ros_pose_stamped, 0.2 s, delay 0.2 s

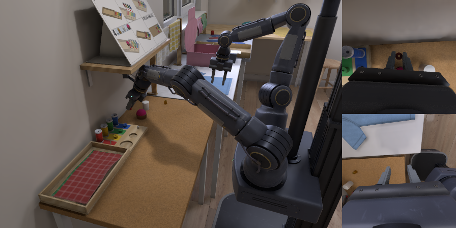R 344 -324 892, 9 1 -100, -99 -9 -9, 46. L 718 -43 817, 52 -3 -85, -6 -100 0, 19. Base. Camera 104 907 1405, 33 -80 -50, -93 -37 -1
right_pose: {position: {x: 0.3435, y: -0.3238, z: 0.8916}, orientation: {x: -0.737, y: 0.674, z: -0.031, w: 0.033}}
right_gripper: {position: 0.0456}
left_pose: {position: {x: 0.7175, y: -0.0429, z: 0.8167}, orientation: {x: 0.962, y: -0.027, z: 0.271, w: 0.009}}
left_gripper: {position: 0.0185}
base: {forward: 0.0000, left: 0.0000, turn_left: 0.000}

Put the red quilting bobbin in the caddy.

right_pose: {position: {x: 0.3437, y: -0.3236, z: 0.8917}, orientation: {x: -0.737, y: 0.674, z: -0.032, w: 0.033}}
left_pose: {position: {x: 0.6922, y: 0.0016, z: 0.8179}, orientation: {x: 0.963, y: -0.004, z: 0.271, w: 0.002}}
left_gripper: {position: 0.0161}
base: {forward: 0.0000, left: -0.0001, turn_left: 0.000}
